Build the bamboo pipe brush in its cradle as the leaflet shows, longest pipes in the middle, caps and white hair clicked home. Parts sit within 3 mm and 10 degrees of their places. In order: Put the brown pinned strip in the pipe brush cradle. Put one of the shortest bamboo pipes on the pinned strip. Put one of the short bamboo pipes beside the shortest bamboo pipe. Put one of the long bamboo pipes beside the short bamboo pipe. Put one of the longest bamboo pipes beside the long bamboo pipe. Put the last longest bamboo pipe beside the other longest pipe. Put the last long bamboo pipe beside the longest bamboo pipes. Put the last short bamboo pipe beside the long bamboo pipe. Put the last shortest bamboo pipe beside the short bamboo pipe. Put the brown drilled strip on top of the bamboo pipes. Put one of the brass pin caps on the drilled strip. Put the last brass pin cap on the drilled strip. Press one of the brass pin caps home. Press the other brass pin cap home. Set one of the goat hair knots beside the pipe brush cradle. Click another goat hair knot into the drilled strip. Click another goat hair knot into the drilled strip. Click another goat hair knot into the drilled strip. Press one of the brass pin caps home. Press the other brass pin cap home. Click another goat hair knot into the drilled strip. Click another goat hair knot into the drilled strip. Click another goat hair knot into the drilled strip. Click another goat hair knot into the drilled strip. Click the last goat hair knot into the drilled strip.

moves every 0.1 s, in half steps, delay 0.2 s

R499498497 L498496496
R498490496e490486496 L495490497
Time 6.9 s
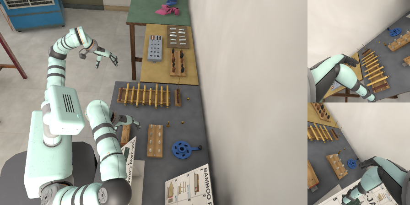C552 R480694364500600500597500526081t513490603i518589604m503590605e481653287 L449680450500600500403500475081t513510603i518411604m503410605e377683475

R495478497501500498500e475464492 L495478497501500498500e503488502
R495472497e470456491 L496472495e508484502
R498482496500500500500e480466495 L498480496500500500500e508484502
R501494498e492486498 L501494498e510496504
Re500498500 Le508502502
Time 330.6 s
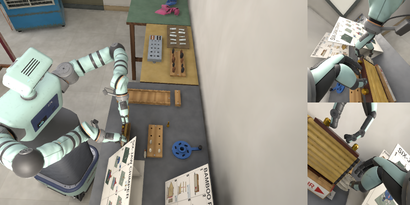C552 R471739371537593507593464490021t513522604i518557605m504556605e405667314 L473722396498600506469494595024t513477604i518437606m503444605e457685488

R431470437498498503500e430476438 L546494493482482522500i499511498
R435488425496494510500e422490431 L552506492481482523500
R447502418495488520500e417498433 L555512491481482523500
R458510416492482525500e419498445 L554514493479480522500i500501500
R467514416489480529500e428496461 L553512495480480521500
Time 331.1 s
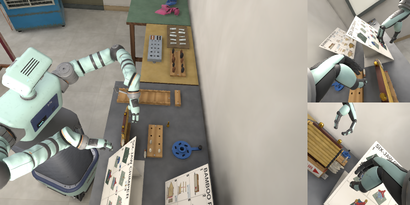C552 R454730355532595506595468494021t513522604i517556605m504556605e387659300 L485718394479597489456500590021t513477604i517443605m503444605e457688487

R473514422489480529500e443506467 L550512495480480521500
R477514427490482527500e455516470 L550516495479480522500
R480512436493484524500e466518475 L550522495479480522500
R484508453494488517500e480516483 L546536493481480523500
R489504472495492511500e492512490 L543548496479480522500
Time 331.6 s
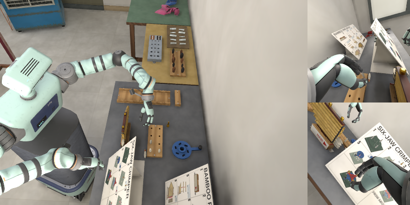C552 R445734334507600502599493513021t512522604i517556605m504556605e368660288 L499722391462586466439504579021t513477604i517444605m503444605e460696485

R493500489 L539564498479480522500
R497498498 L534576498480480521500
L529584499483482520500e500562481
L522580499484484518500
L514560497487488513500
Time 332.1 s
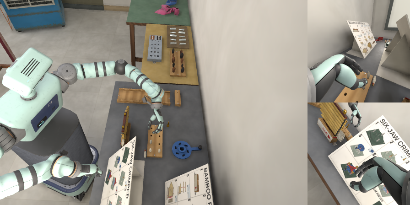C552 R444735328500600500598500518021t512522604i517556605m504556605e364663285 L511739389453568444425503566021t513477604i517444605m503444605e461710481

L508538498493492507500e496546484
L503516499
L497502501500498500500
hold
hold
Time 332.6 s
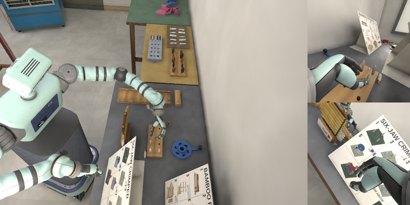C552 R444735328500600500598500518021t512522604i517556605m504556605e364663285 L514751388451559436420500560021t513477604i517444605m503444605e460722478

hold
hold
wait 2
L488508488499500502500
L480520476497500501500
R497498501 L478522475
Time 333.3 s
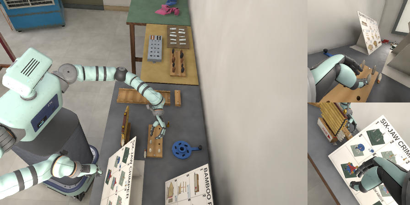C552 R444735328500600500598500518021t512522604i517556605m504556605e364663285 L514751388452559435420500560021t513477604i517444605m503444605e460721478

L480516479
L487508487
hold
hold
hold
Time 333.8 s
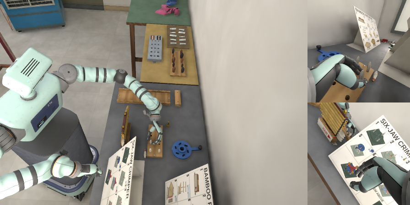C552 R443735328500600500598500518021t512522604i517556605m504556605e364663285 L510756383451558435420501560021t513477604i517444605m503444605e460725477

Lt500497500i500504500m500505500
hold
Lt500497500i500505500m500505500
Lt500497500i500505500m500505500
Lt500497500i500505500m500505500
Lt500497500i500505500m500505500
Lt500499500i500505500m500501500
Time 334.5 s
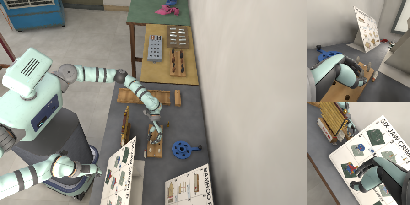C552 R443735328500600500598500518021t512522604i517556605m504556605e364663285 L510756383451558435420501560012t513474604i517449605m503450605e460725477

Li500501500m500501500
Lt500495499i500503499m500502499
Lt501489497i500505497m500504498
Lt501487496i500507497m501505498
hold
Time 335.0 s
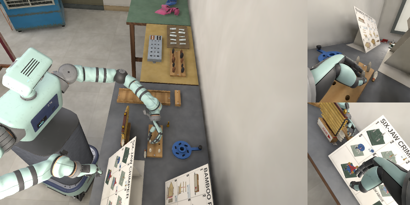C552 R443735328500600500598500518021t512522604i517556605m504556605e364663285 L510756383451558435420501560009t513474605i518452606m503452606e460725477

L497484501i499508497m501506498
L497460501
L493436500505498499500
L484418500516496493500
L477408500523494489500
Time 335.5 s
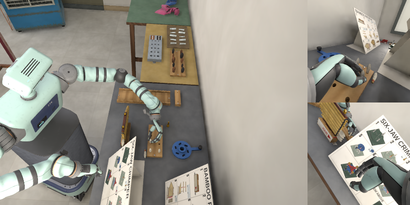C552 R444735328500600500598500518021t512522604i517556605m504556605e364663285 L510752383452558435420501560006t513472604i518453605m504453606e460723478

L471410498529492487500
L469416497532492487500e500400500
L469418500533492485500e496404491
L468420499533490485500
L461426499533490485500
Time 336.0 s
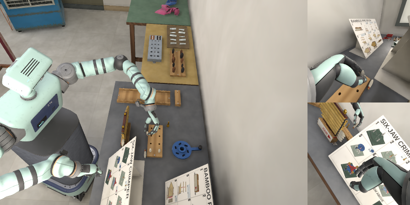C552 R443735328500600500598500518021t512522604i517556605m504556605e364663285 L504730383462576447416496554006t514472604i518453605m504453606e461698482

L452438499532490487500
L445448497532490487500
L437460499534492486500
L428470498534492486500
L419480498533490485500
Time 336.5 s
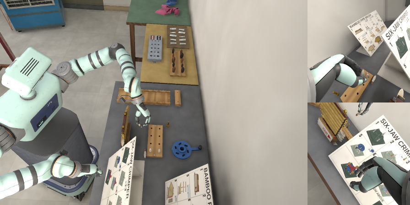C552 R443735328500600500598500518021t512522604i517556605m504556605e364662285 L493713383479593469410494544006t514472604i518453605m504453606e458678478

L412490498533490485500
L408500497533492488500
L408508497533492488500
L414526499533492488500
L425554501531492488500
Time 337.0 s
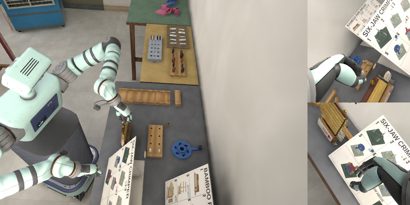C552 R443735328500600500598500518021t512522604i517556605m504556605e364662285 L475710384494600495406496535006t514472604i518453605m504453606e453662468

L443578501524492491500
L467594503518494494500
L484602504511498497500
L491604504508498498500
L491602504507498497500t500488496i500507498
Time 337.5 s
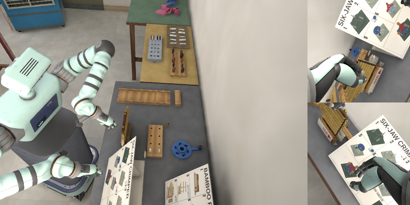C552 R443735328500600500598500518021t512522604i517556605m504556605e364662285 L456727385505597522403499526006t514472604i518453605m504454606e450656449

L491598504507498497500
L492584502
L494564499503500499500
L497544498
L497530498
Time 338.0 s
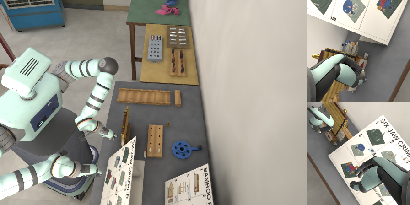C552 R443735328500600500598500518021t512522604i517556605m504556605e364662285 L454752385507595529403500524006t514472604i518453605m504453606e454669434

L497516498
hold
hold
hold
hold
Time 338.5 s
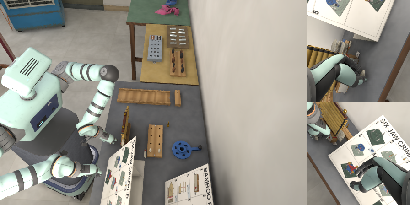C552 R443735328500600500598500518021t512522604i517556605m504556605e364662285 L454762384507595530403500524006t514472604i518453605m504453605e455674429

hold
L501500503
R498496503
hold
hold
Rt500499500i500502500m500502500 Lt499491497i499505498m500503498
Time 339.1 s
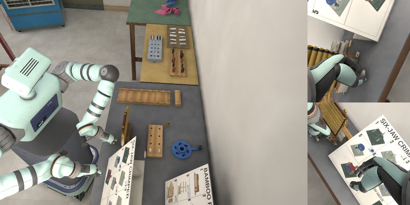C552 R443735328500600500598500518021t512522604i517556605m504556605e364662285 L454762384507595530403500524006t514472604i518453605m504454605e455674429

Lt500497499i500502499m500501499
Lt500501500i500499500m500499500
Lt500501500i500499500m500499500
Lt500501500i500498500m500498500
Lt500502500i500497500m500497500
